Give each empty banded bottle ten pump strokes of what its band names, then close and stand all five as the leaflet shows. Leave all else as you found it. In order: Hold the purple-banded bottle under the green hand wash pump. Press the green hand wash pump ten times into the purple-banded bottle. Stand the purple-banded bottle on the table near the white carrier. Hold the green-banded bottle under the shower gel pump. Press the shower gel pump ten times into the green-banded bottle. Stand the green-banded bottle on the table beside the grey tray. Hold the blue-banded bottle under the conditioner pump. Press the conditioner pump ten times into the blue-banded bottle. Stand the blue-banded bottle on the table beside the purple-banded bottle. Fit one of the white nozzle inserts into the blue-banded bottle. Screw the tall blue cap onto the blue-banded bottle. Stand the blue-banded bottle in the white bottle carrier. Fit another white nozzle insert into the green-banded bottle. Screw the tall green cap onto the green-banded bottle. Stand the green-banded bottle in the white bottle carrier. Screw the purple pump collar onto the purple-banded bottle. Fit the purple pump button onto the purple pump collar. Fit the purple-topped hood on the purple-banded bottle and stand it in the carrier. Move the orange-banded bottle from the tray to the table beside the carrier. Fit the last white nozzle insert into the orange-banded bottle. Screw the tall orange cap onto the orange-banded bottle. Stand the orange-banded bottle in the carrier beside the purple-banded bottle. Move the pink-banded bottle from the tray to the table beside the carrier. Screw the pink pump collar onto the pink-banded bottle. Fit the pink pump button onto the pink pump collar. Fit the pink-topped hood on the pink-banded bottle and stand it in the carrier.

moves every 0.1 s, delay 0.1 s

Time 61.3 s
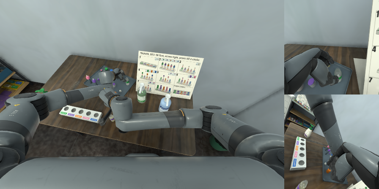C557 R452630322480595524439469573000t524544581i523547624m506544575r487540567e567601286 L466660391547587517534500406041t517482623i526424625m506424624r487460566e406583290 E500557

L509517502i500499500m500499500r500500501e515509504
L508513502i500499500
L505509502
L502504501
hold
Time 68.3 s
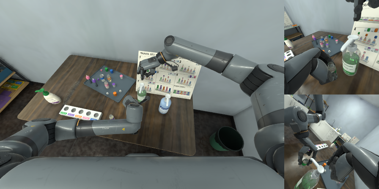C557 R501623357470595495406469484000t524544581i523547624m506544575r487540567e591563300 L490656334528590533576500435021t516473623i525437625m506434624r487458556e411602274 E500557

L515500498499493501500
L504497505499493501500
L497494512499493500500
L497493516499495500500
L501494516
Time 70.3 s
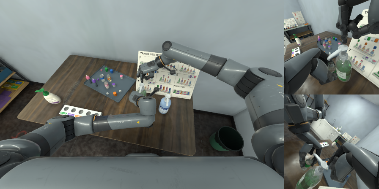C557 R501630358470595495406469484000t524544581i523547624m506544575r487540567e588567300 L496650341522589539586501449021t516473623i525437625m506434624r487458556e423605278 E500557

hold
hold
hold
hold
hold
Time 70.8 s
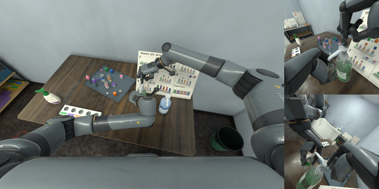C557 R501632358470595495406469484000t524544581i523547624m506544575r487540567e588568300 L496650341522589540586501449021t516473623i525437625m506434624r487458556e423605279 E500557

hold
hold
hold
hold
hold
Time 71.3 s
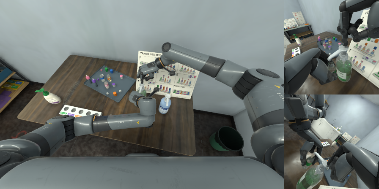C557 R501632358470595495406469484000t524544581i523547624m506544575r487540567e588568300 L496650341522589540586501449021t516473623i525437625m506434624r487458556e423605279 E500557

Lt504479494r500499500
hold
R500500499 L501499500
R500503499
R500509499 L501499500
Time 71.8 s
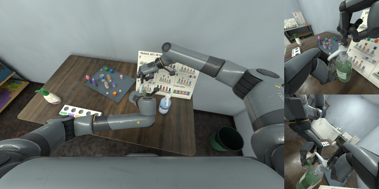C557 R501632358470595495406469484000t524544581i523547624m506544575r487540567e588568300 L496650341522589540586501449021t518473624i525437625m506435624r486457556e424605279 E500557

R500513500
R500517500
R500519500
R501516500
R501510500e499500501
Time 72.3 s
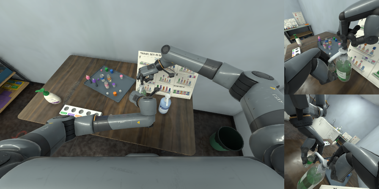C557 R500635358469595495406469484000t524544581i523546624m506544575r487540567e586571300 L496650341522589540586502449021t518473624i525437625m506435624r486457556e424605279 E500557

R501504500
R500497500
R500493500
R501493499
R500496499
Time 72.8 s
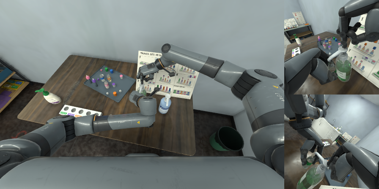C557 R500633358469595495406469484000t524544581i523547624m506544575r487540567e587568300 L496650341522589540586502449021t518473624i525437625m506435624r486457556e424605279 E500557

R500500500 Lt502479493
R500507501
R500513500
R500518500
R500519500
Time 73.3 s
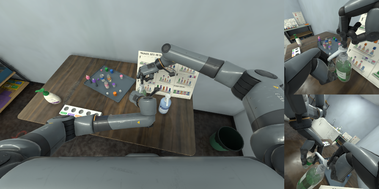C557 R500633358469595495406469484000t524544581i523547624m506544575r487540567e587569300 L496650341522589540586502449021t517473623i525437625m506435624r486457556e424605279 E500557

hold
R501510500
R501504500
R500497500e503494501
R500493500
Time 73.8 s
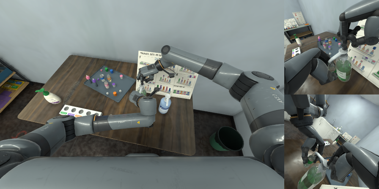C557 R500635358469595495406469484000t524544581i523547624m506544575r487540567e587570300 L496650341522589540586502449021t517473623i525437625m506435624r486457556e424605279 E500557

R501493500
R500496500
hold
hold
hold
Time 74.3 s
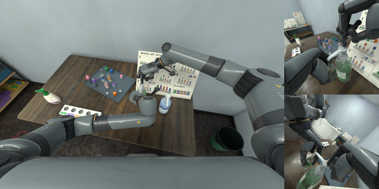C557 R501632358470595495406469484000t524544581i523547624m506544575r487540567e588567300 L496650341522589540586501449021t517473623i525437625m506435624r486457556e424605279 E500557

Lt501479494
hold
R500502500
R500507500
R500513500
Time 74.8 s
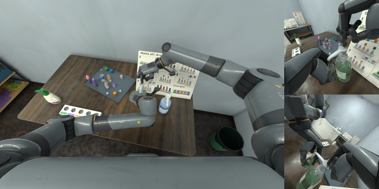C557 R501632358470595495406469484000t524544581i523547624m506544575r487540567e588568300 L496650341522589540586502449021t516473623i525437625m506435624r486457556e424605279 E500557

R501517500
R501519500
R501516500
R501511500
R500504500
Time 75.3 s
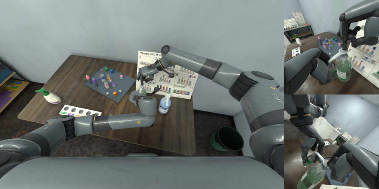C557 R500635358469595495406469484000t524544581i523547624m506544575r487540567e586570300 L496650341522589540586502449021t516473623i525437625m506435624r486457556e424605279 E500557

R500498500
R500493499
R501492499e504492501
hold
hold
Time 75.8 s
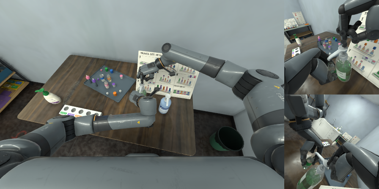C557 R501632357470595495406469484000t524544581i523547624m506544575r487540567e588568300 L496650341522589540586501449021t516473623i525437625m506435624r486457556e424605279 E500557

R500506500 Lt504479494
R500513500
R500517500
R500519500
hold
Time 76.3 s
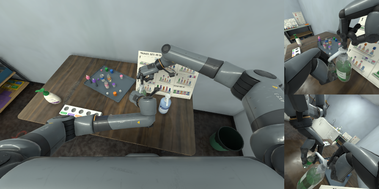C557 R500634358469595495406469484000t524544581i523547624m506544575r487540567e587569301 L496649342522589540586502449021t517473623i525437625m506435624r486457556e424605279 E500557

hold
R501504500
R501498500
R500493500
R500492500
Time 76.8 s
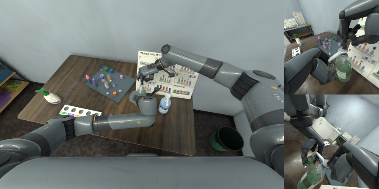C557 R500634358469595495406469484000t524544581i523547624m506544575r487540567e587569300 L496650341522589540586502449021t517473623i525437625m506435624r486457556e424605279 E500557

R500496500
R500499500
R500506500
R500513500e496503501
R500517500
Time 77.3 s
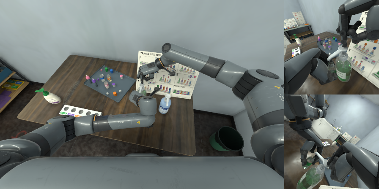C557 R500632358470595495406469484000t524544581i523547624m506544575r487540567e588569300 L496650341522589540586501449021t517473623i525437625m506435624r486457556e424605279 E500557

R501519500
R501516500
R501510500
R501504500
R500498500
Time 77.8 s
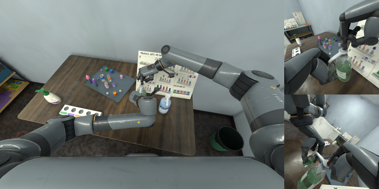C557 R500635358469595495406469484000t524544581i523547624m506544575r487540567e586570301 L496649341522589540586502449021t517473623i525437625m506435624r486457556e424605279 E500557

R500493499
R501492499
R500496500
R499499500
R500506500
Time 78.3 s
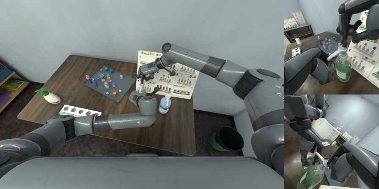C557 R501632358470595495406469484000t524544581i523547624m506544575r487540567e588568300 L496649341522589540586501449021t517473623i525437625m506435624r486457556e424605279 E500557

R500513500
R501517500
R501519500e496504500
R501516500e497503500
R501510500
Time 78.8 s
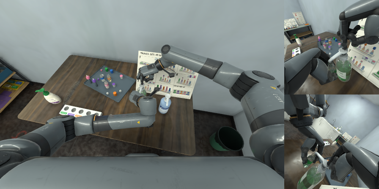C557 R500635358469595495406469484000t524544581i523547624m506544575r487540567e586570301 L496649342522589540586502449021t517473623i525437625m506435624r486457556e424605279 E500557

R501504500
R500498500
R500493500
R501492500
R501496500
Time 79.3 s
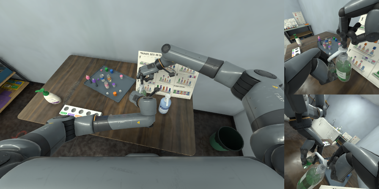C557 R500633358469595495406469484000t524544581i523547624m506544575r487540567e587569300 L496650341522589540586502449021t517473623i525437625m506435624r486457556e424605279 E500557

R500498500
hold
hold
hold
hold
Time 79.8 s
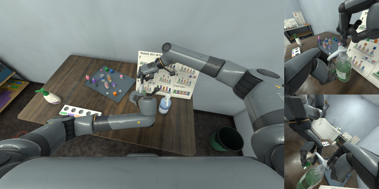C557 R501632358470595495406469484000t524544581i523547624m506544575r487540567e588568300 L496650341522589540586501449021t517473623i525437625m506435624r486457556e424605279 E500557

R500507500
R500513500
R500516500
R500519500
R500516500
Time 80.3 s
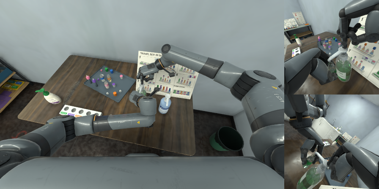C557 R500634358469595495406469484000t524544581i523547624m506544575r487540567e587570300 L496650341522589540586502449021t517473623i525437625m506435624r486457556e424605279 E500557

R501511500
R501505500e501498501
R500498499e503495501
R500493499e504494500
R501492500
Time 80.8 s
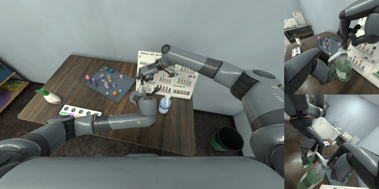C557 R500634358469595495406469484000t524544581i523547624m506544575r487540567e587569300 L496650341522589540586502449021t517473623i525437625m506435624r486457556e424605279 E500557

R500496499
R499499500
R500505500
R500512500 Lt502479494
R501516500
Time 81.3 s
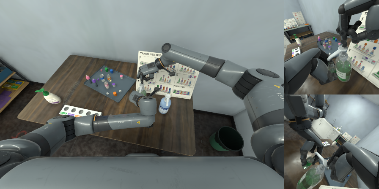C557 R500632358470595495406469484000t524544581i523547624m506544575r487540567e588568300 L496650341522589540586502449021t517473623i525437625m506435624r486457556e424605279 E500557

R501519500
R501516500
hold
R501504500
R500498500
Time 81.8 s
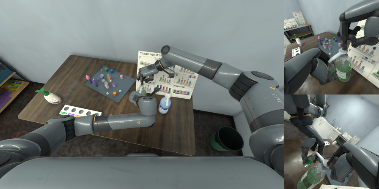C557 R500636358469595495406469484000t524544581i523547624m506544575r487540567e586570300 L496650341522589540586502449021t516473623i525437625m506435624r486457556e424605279 E500557

R500493500
R501492499
R501496499
R500499500
R499505500e498499502
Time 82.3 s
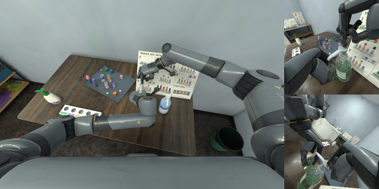C557 R501632357470595495406469484000t524544581i523547624m506544575r487540567e588568299 L496650341522589540586501449021t516473623i525437625m506435624r486457556e424605279 E500557

R499512500
R500516500
R501519500
R501516500 Lt502478494i499513496m500509497
R501511500
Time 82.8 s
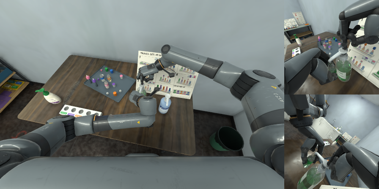C557 R500635358469595495406469484000t524544581i523546624m506544575r487540567e586570301 L496649342522589540586502449021t516473623i525437625m506435624r486457556e424605280 E500557

R501504500
R500498500
R500493500
R501492500
R500496500
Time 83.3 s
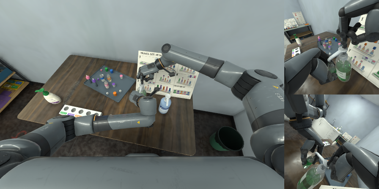C557 R500632358469595495406469484000t524544581i523547624m506544575r487540567e588568300 L496649341522589540586502449021t516473624i525437625m506434624r486457556e424605279 E500557

R499499500
R500505500
R500512500
R501516500e495505501
R501519500e495504501
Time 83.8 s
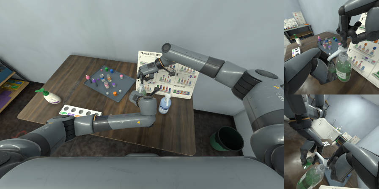C557 R500633358469595495406469484000t524544581i523547624m506544575r487540567e587569300 L496649341522589540586502449021t516473624i525437625m506434624r486457556e424605279 E500557

R501516500e497505499
R501511500
R501504500
R500498499
R500493499
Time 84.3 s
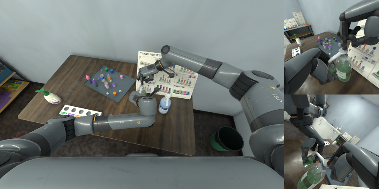C557 R500635358469595495406469484000t524544581i523547624m506544575r487540567e586570300 L496650341522589540586502449021t516473624i525437625m506434624r486457556e424605279 E500557

R501492500
R501496500
R500497500
hold
hold
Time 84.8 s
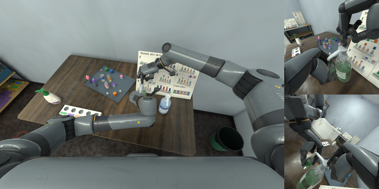C557 R501632358470595495406469484000t524544581i523547624m506544575r487540567e588568300 L496650341522589540586501449021t516473624i525437625m506434624r486457556e424605279 E500557

hold
hold
hold
hold
hold
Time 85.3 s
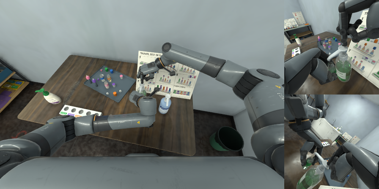C557 R501632358470595495406469484000t524544581i523547624m506544575r487540567e588568300 L496650341522589540586501449021t516473624i525437625m506434624r486457556e424605279 E500557

hold
hold
R500496500
R500491500 L500500499
R500484499 L498503492
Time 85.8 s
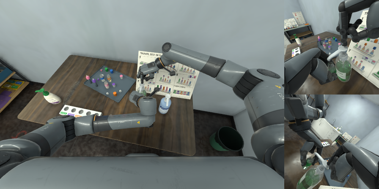C557 R501631358470595495406469484000t524544581i523547624m506544575r487540567e588568300 L496650341522589540586501449021t516473624i525437625m506434624r486457556e424605279 E500557

R500480499e505487502 L496506484500501500500
R500482499e504488502 L493508482500507500500
R500487500 L488510484500515500500
R499494500 L475512491500524500500e450477492
L462515498500531500500e436461490
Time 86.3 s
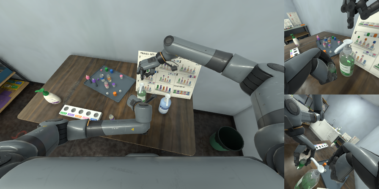C557 R501622358470595495406469484000t524544581i523547624m506544575r487540567e590562300 L493653334526589537580502440021t516473624i525437625m506434624r486457556e415604275 E500557

L454517502499537500500e433449486
L450517502499540500500e440443482
L454515501500537499500e457451483
L463513501500531499500
L476513501499523500500
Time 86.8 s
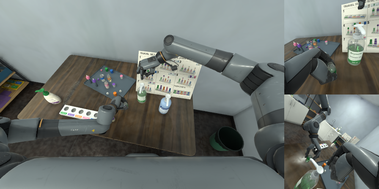C557 R501622358470595495406469484000t524544581i523547624m506544575r487540567e591562300 L471662334543589513525502403021t515473624i525437625m506434624r486457556e385580268 E500557

L488514501499515500500
L496514501500508500500
L499511500500503500500
L501506501
hold
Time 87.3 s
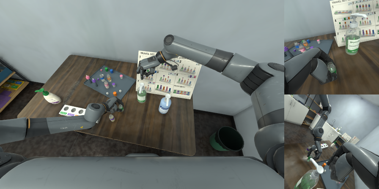C557 R501622358470595495406469484000t524544581i523547624m506544575r487540567e591562300 L464669333544590501499501400021t515473624i525437625m506434624r486457556e383577265 E500557

L500502500
hold
hold
hold
hold
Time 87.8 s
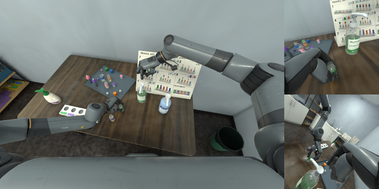C557 R501622358470595495406469484000t524544581i523547624m506544575r487540567e591562300 L464669334545590501499502400021t516473624i525437625m506435624r486457556e383578265 E500557

hold
hold
hold
hold
hold
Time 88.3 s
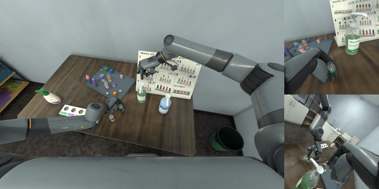C557 R501622358470595495406469484000t524544581i523547624m506544575r487540567e591562300 L464669334545590501499502400021t516473624i525437625m506435624r486457556e383578265 E500557

hold
hold
Lt503477493m500510496
Lt503482495i499509497m500507497r500501501
Lt502495498i500499499m500498499r500501505
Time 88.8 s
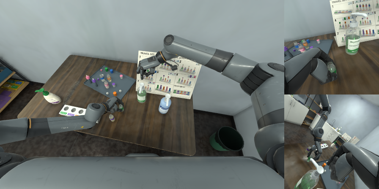C557 R501622358470595495406469484000t524544581i523547624m506544575r487540567e591562300 L464669334545590501499502400021t516473624i525437625m506435624r486457556e383578265 E500557

Lt501507500i501489500m500490500r500502509
Lt500511500i501487500m500489501
Lt500512501i501488500m500491501r500501505
Lt500506500i501495499m500496500
Lt500501500i500499500m500499500
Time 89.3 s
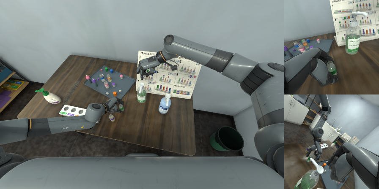C557 R501622358470595495406469484000t524544581i523547624m506544575r487540567e591562300 L464670334544590501499501400042t517482624i526424625m506424625r487459566e383578265 E500557

hold
L498495500
L495489500
L490479499
L487468499e488469498
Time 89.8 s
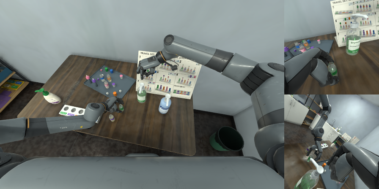C557 R501622358470595495406469484000t524544581i523547624m506544575r487540567e591562300 L463668334544590501500501400044t517484624i526423625m506422625r487460566e382576265 E500557

L490461500e488463500
L496459500e491465500
L499465500e493470499
L500476501
L500488500
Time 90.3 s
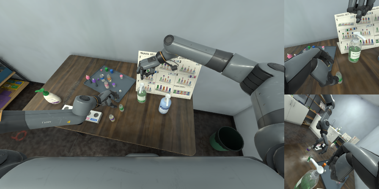C557 R501622358470595495406469484000t524544581i523547624m506544575r487540567e590562300 L459648333544590501500502400044t517483624i526423625m506422625r487460566e376559264 E500557

R500499500
L500499500
hold
hold
hold
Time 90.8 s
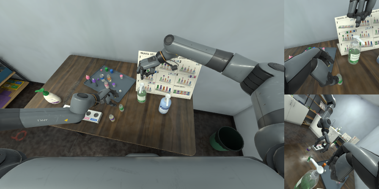C557 R501622358470595495406469484000t524544581i523547624m506544575r487540567e591562300 L459645333544590501500501400044t517483624i526423625m506422625r487460566e376556264 E500557

hold
B496500500
B489500500
B481500500
B474500500
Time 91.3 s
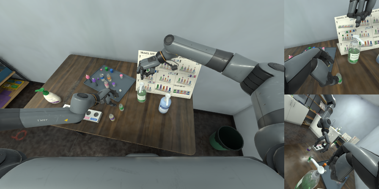C557 R501622357470595495406469484000t524544581i523547624m506544575r487540567e591562299 L459645333544590501500501400044t517483624i526423625m506422625r487460566e376556263 E500557

B467500500
B461500501
B455500501
B450500500
B445500500
